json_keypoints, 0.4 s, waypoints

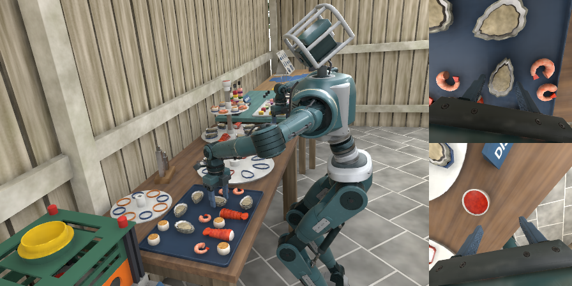R 276 -378 869, 1 2 -100, -70 -71 -2, 78. L 376 378 807, 0 -1 -100, -36 -93 1, 63. Base. Camera -68 1366 1446, 38 -86 -35, -92 -37 -10
{"right": {"points": [274.6, -379.4, 988.9, 309.9, -342.6, 869.8, 241.3, -412.5, 868.1]}, "left": {"points": [376.0, 378.8, 927.2, 360.9, 339.5, 807.4, 390.7, 416.8, 806.9]}, "base": [0.0, 0.0, 0.000]}

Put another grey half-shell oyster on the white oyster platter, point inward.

{"right": {"points": [274.4, -379.1, 989.2, 309.7, -342.3, 870.1, 241.1, -412.3, 868.4]}, "left": {"points": [375.9, 378.8, 927.1, 364.1, 347.8, 807.3, 387.5, 408.6, 806.9]}, "base": [-0.1, 0.0, 0.000]}
